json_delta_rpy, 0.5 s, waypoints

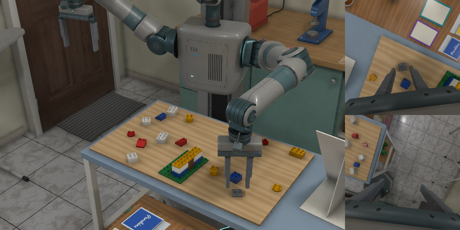R 421 -432 270, 0 0 -100, 0 -100 0, 128. L 760 338 53, 0 0 -100, 34 -94 0, 50. Base. Camera 1887 647 1009, -78 -36 -52, -41 91 -3

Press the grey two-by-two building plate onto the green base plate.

{"right": {"position": {"x": -0.1, "y": -0.5, "z": -0.2}}, "left": {"position": {"x": 0.3, "y": 0.0, "z": -23.9}, "rotation": {"roll": 0.1, "pitch": -0.2, "yaw": -0.1}, "grip": 0.31}, "base": {"forward": 0.1, "left": -0.1, "turn_left": 0.0}}
